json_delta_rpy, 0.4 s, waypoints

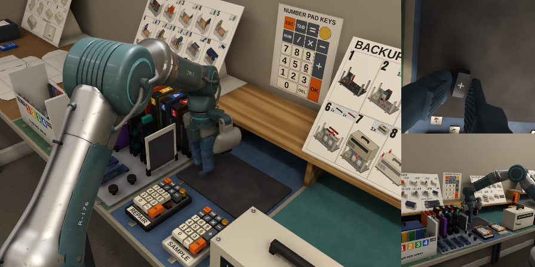R 592 272 39, 0 -12 -99, -3 -99 12, 21. Base. Camera 72 -344 699, 52 64 -57, 78 -63 0

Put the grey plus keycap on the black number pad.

{"arm": {"position": {"x": -2.6, "y": -0.4, "z": -21.9}, "rotation": {"roll": 0.2, "pitch": -0.2, "yaw": 0.7}}, "base": {"forward": 0.1, "left": 0.1, "turn_left": 0.0}}
